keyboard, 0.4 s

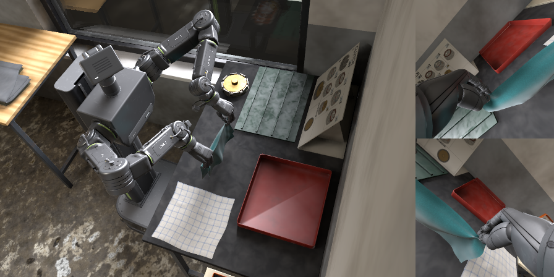R -179 1270 780, 1 100 -1, 92 -1 -39, 0, tips 13 39 102, 19 44 106, 4 35 101, -11 38 102, -23 40 92. L -98 1271 970, 1 100 0, -92 1 39, 0, tips 14 -41 101, 19 -48 106, 5 -47 105, -10 -41 103, -23 -42 92. Base. Camera 1422, -11 81 57, 99 14 0

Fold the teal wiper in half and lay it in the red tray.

R> d48 r9 s62 k1 q1 l3 L> d47 r11 s63 k1 q1 l4
